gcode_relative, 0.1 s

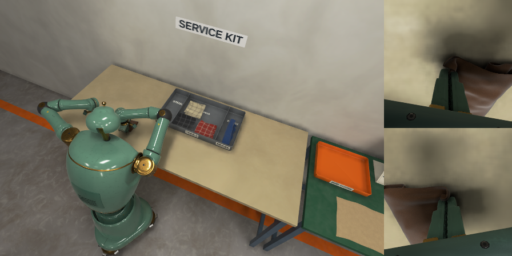R 412 78 21, 16 8 -98, -98 -13 -17, 2. L 395 246 22, 8 -16 -98, 99 13 6, 3. Base. Camera -350 -621 1287, 60 17 -78, 36 -93 7

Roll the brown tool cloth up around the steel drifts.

T1 G91 G1 X-0.4 Y0.3 Z-0.3 A-0.3 B0.5 C0.0 S0.0
T2 G91 G1 X-0.3 Y0.2 Z-0.8 A0.3 B0.5 C0.0 S5.1
